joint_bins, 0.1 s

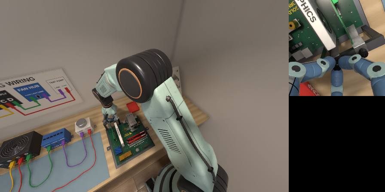R joints -22 29 98 -4 47 -8, 471 188 111, 0 0 -100, 85 52 0, 7, tips 0 -11 146, 10 5 146, -10 6 145. Torso joints 292. Base. Camera 43 171 697, 63 -33 -70, -47 -88 0

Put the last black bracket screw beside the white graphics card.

128 128 128 128 128 170 0 128 128 128 129 129 128 128 128 128 128 128 128 128
